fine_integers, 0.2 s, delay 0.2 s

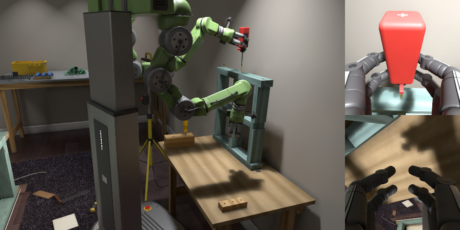R 417 -267 227, 8 19 -98, -75 -64 -19, 20, tips 19 -19 147, 18 18 147, -18 18 146, -18 -18 146. L 643 -113 668, 88 -34 -34, -36 -93 1, 35, tips 18 24 146, 18 -27 146, -18 -26 146, -18 25 146. Base. Camera -623 -1039 743, 60 73 -31, 77 -64 1
41659,-26709,22669,-26696,12171,34,2045,1876,-1850,14664,1842,1794,14691,-1842,1781,14649,-1842,-1773,14634,64328,-11329,66846,23657,-4359,16661,3513,1788,2437,14611,1842,-2676,14592,-1842,-2646,14598,-1842,2477,14600,0,0,0

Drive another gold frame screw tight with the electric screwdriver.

41673,-26706,22662,-26700,12172,34,2046,1880,-1849,14658,1842,1849,14693,-1842,1791,14644,-1842,-1784,14629,64420,-11424,66263,23659,-4358,16643,2051,1785,-515,13239,1842,1176,12856,-1842,1240,12782,-1842,-1500,12548,19,4,2
